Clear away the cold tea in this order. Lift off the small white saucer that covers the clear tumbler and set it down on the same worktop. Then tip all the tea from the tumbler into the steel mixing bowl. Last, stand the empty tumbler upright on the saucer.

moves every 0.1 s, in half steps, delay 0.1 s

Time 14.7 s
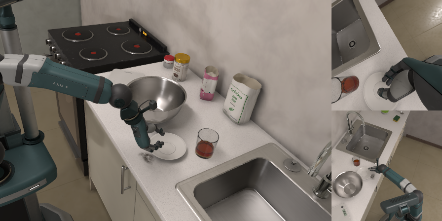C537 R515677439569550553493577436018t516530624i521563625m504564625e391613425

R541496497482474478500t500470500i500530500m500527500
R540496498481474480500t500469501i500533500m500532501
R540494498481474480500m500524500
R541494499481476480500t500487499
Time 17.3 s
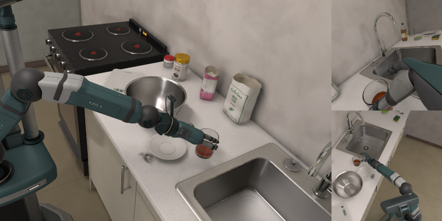C537 R554675444558556559572500430096t515490624i521599626m504603625e418625427

R529564527500496500500
R524556525500496500500t500505501i500500499m500495500
R518540519
R510526513i500502499
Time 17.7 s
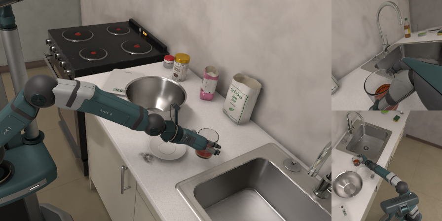C537 R559686449556556561573500432094t515491624i521598626m504603625e424630428

R504514507t500508502i500501500m500500501
Rt500519502i500494501m500496500
Rt500529502i500487502m500493501
Rt501532500i500481502m500490500
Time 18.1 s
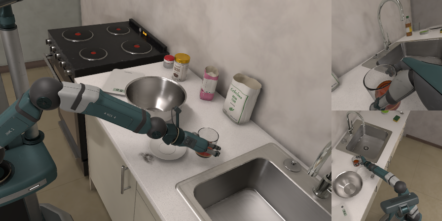C537 R560690451556556561574500433078t516503626i521595627m504597626e426632429

Rt501530499i500479502m500492500
Rt501532495i500474500m500491499
Rt501533495i499473499m500492499
hold
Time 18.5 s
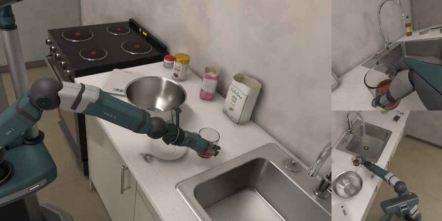C537 R560690451556556561574500433070t516507627i521593627m504591626e426632429

Rt502534495i499480499
hold
hold
hold
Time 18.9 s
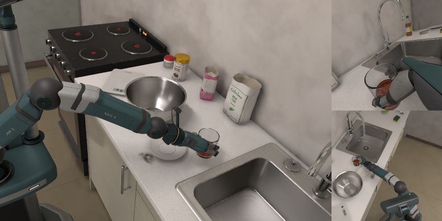C537 R560690451556556561574500433067t515508626i520590627m504590625e426632429

R500498497
hold
hold
hold
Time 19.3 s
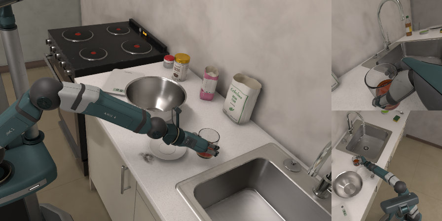C537 R560690451556556561574500432067t515508626i520590627m504590625e426632429

R499488499
R499476499
R500454500
R500440500
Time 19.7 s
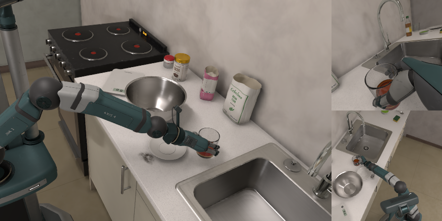C537 R560687450556556561574500432067t514508626i520590627m504591625e425631429

R499444499t504532496m501492500
R499460499
R499480499
hold
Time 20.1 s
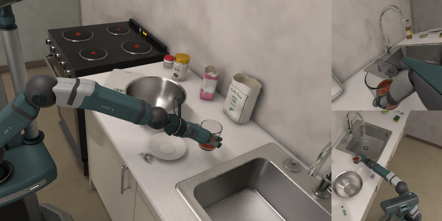C537 R560678450556556561574500432067t514508626i521590627m504591626e423629429

hold
R494490506499498499500
R488482514
R477466525497494500500
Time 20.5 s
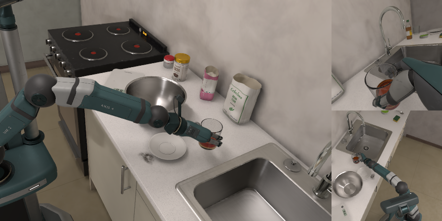C537 R560676451556556561574499433067t514508626i521590627m504591626e422628429

R468452533494492500500
R458434546493488498500
R451424558493486498500
R446420563490484498500t505532495
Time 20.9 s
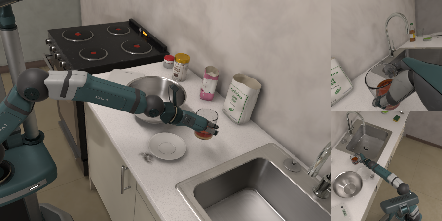C537 R553666459552558562578497438067t514508626i521590627m504591626e414623431

R445420564490482498500
R441422565486482497500
R436428567483478497500
R436442561476476495500
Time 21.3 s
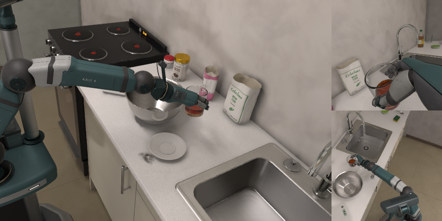C537 R541651472545563563585490449067t516508626i521590627m504590626e404618432

R439460555473474492500
R445482544470476492500
R450500534470476492500
R456512526469478491500
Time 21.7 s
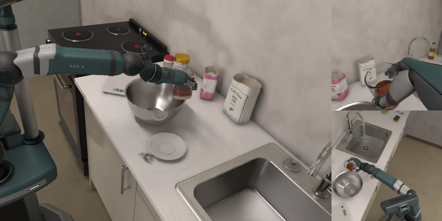C537 R529645481538573557592478467067t516508626i521590627m504590626e397615432

R460518522469478491500
R463520519469478491500
R466518516469478488500
R471514514469478488500
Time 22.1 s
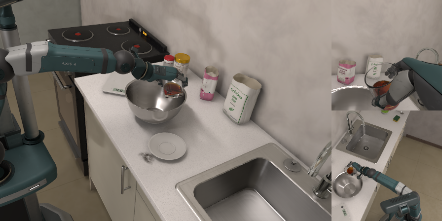C537 R521649485535582546593466488067t517508626i521590627m504590626e392613432

R480510511468480489500
R486510508468480489500t501532496m500493500
R487510510468480489500
R487510510469480488500
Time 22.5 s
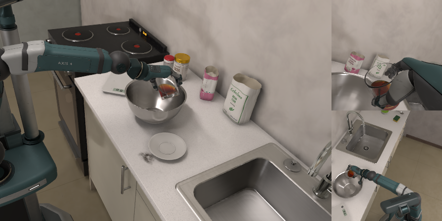C537 R517652486536587533591459508067t517507626i521590627m504590626e390613432

R488510511469480488500
R490512510471480489500
R493510510473482490500
R496508507478486491500
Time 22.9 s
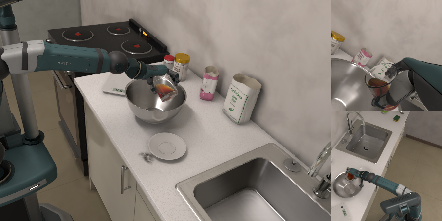C537 R515655488540590518584456533067t517507626i521590627m504590626e390613432

R497506506482488493500
R498504504485490493500
R500504506485490493500
R500504506485490493500
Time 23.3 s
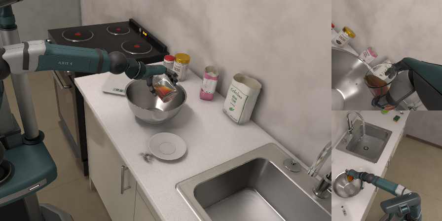C537 R515657489545589510578456545067t517507626i521590627m504590626e390613433

R497504506485490493500
R497504506485490493500
R498502504485490493500
R498504504486490491500t500532495
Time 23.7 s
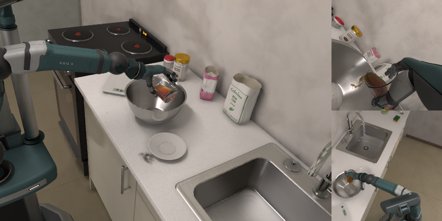C537 R515658490549587503572458556067t517507626i521590627m504590626e391613434

R497504506486490491500
R497504506487490490500
R497504506487490490500
R497504506487490490500
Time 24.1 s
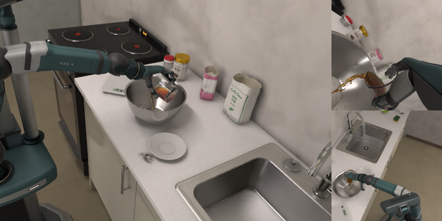C537 R515659491553585499566459564067t516507626i521590627m504590626e391613434

R494504506487490490500
R494506506487490490500
R496504504487490490500
R497504506487492490500
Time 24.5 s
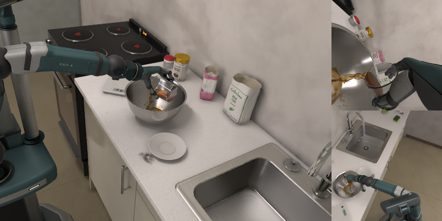C537 R515660492560580495557461572067t516507626i521590627m504590626e390613434

R497502506487492490500
R494502506486490488500
R494500506486490488500
R494498506486490488500
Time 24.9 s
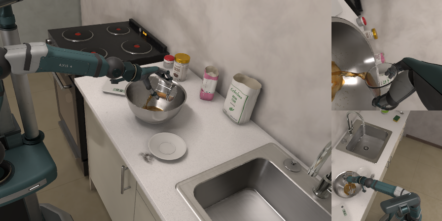C537 R514661493567574492549465580067t516507626i521590627m504590626e389613434

R494494506486490488500
R493494507485490487500
R491494505485490487500
R493496504485490487500
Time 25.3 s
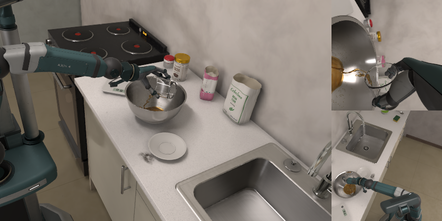C537 R513660495574567489540469586067t516507626i521590627m504590626e388613434

R493496504486492488500
R496496504490494490500
R497496503493496493500
hold
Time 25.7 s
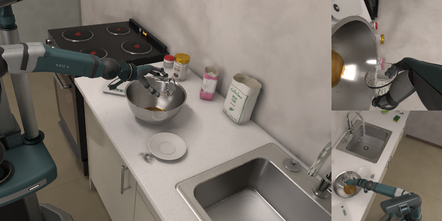C537 R513659495579560488534474590067t516507626i521590627m504590626e388612434

R497498500
hold
hold
hold
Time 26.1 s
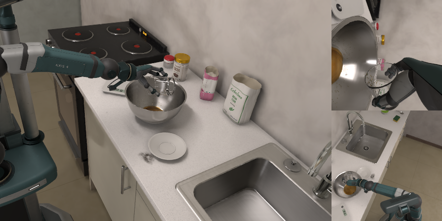C537 R512659495580559488533475591067t516507626i521590627m504590626e387612434

hold
R501498499503502503500
R503498497506504506500
R504496493514508512500t499532496
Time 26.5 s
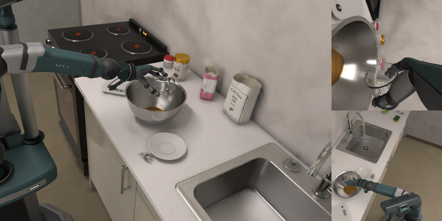C537 R513659495579560488534474590067t516507626i521590627m504590626e388612434

R506496492521512516500
R507494487525516520500
R509494486526518522500
R509490486528518520500
